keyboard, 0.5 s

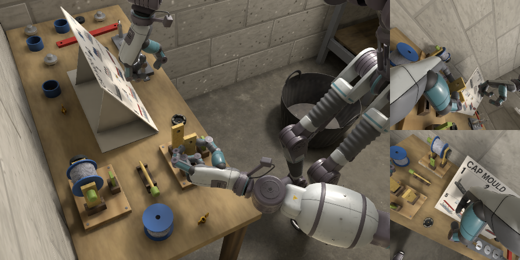R -106 736 843, 38 90 20, -80 43 -41, 15, tips 24 33 134, 26 83 135, 9 54 93. L 10 793 619, -46 -1 89, 89 0 46, 17, tips 24 -33 133, 26 -84 134, 9 -56 78. Base. Camera 933, 3 76 64, 100 -3 0

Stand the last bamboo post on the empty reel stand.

R> x1 L> d2 f11 s2 l1 x15
